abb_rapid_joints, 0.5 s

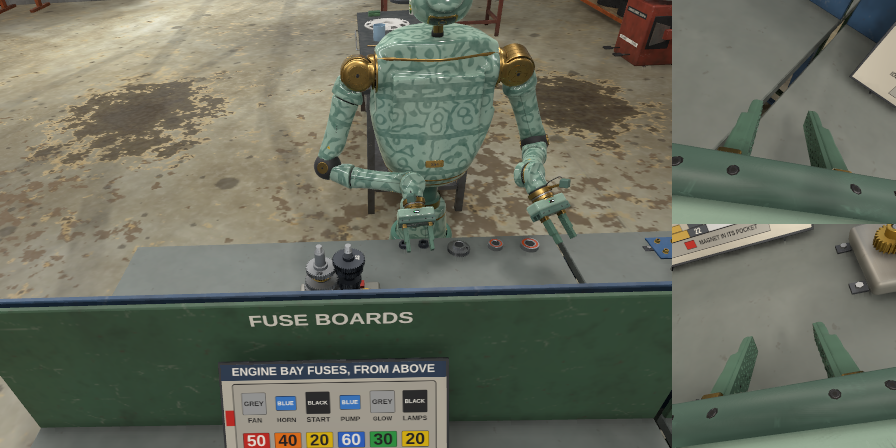R joints 14 25 -67 112 -7 -85 -81, 390 -74 76, 82 5 -57, 4 -100 -3, 60. L joints -8 25 -14 121 1 -80 -101, 430 333 127, 74 36 -57, 45 -89 2, 45. Torso joints 455. Base. Camera 1511 -290 1018, -80 -3 -60, 1 100 -5
T_ROB_R: MoveAbsJ [13.6,25.1,-66.6,111.9,-7.2,-84.6,-81.0], vmax, fine, tool0;
T_ROB_R: g_MoveTo 59.9;
T_ROB_L: MoveAbsJ [-8.2,25.4,-13.9,121.3,1.3,-79.7,-101.1], vmax, fine, tool0;
T_ROB_L: g_MoveTo 44.8;
Set_torso [455.0];
Set_base [0.0,0.0,0.0];

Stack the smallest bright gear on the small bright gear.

T_ROB_R: MoveAbsJ [13.7,25.2,-66.6,111.9,-7.2,-84.5,-81.0], vmax, fine, tool0;
T_ROB_L: MoveAbsJ [-8.1,25.3,-14.0,121.2,1.3,-79.8,-101.1], vmax, fine, tool0;
Set_base [-52.7,-7.2,15.4];
